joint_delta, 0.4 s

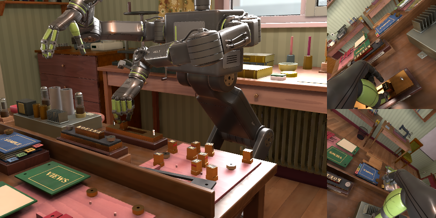R joints 92 28 -65 92 -120 97 -124, 562 -105 289, 0 0 -100, 100 0 0, 96, tips 15 -12 123, 21 106 124, 4 106 125, -13 107 122, -28 104 102. L joints 84 17 -100 115 45 -94 110, 433 6 62, 1 -1 -100, -99 -16 -1, 14, tips 15 -26 124, 15 -68 125, 7 -43 71, -10 -40 64, -22 -40 56. Torso joints 381. Base. Camera 1055 902 375, -65 -72 -25, -74 67 -3

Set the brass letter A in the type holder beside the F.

R501499500499501501499500 L528587512590538444558501t500500500i500501500m499500503r500500502l500500502 T499 B500500500
